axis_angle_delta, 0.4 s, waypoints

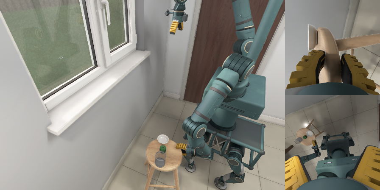R 465 12 1085, 0 0 -100, 0 -100 0, 87. L 225 312 376, 93 11 -34, -34 -4 -94, 30. Camera 62 1020 1336, 45 -68 -58, -83 -55 0

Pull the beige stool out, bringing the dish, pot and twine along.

right position: 0.0 -0.1 0.0
left position: -0.2 -0.1 0.1; rotation: 0.17 0.87 -0.47 1.6; gripper: 6.9
